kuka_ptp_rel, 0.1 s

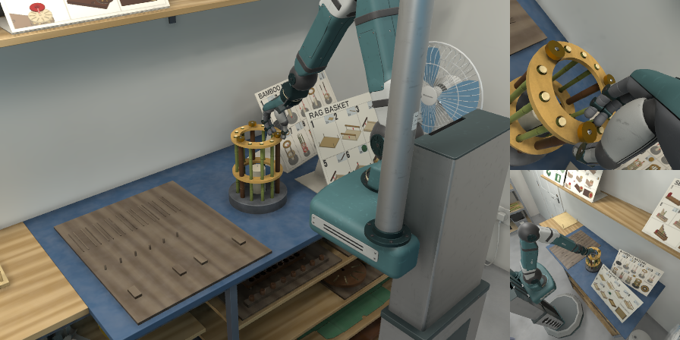R joints 9 15 131 -4 -14, 523 -68 1096, 0 -14 -99, 100 3 0, 33, tips 15 22 124, 24 70 125, 6 71 125. Torso joints 778. Base. Camera -541 906 1764, 67 -56 -48, -65 -76 -2

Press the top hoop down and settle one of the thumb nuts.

PTP_REL {A1 -0.08, A2 -0.08, A3 0.05, A4 -0.01, A5 -0.24}
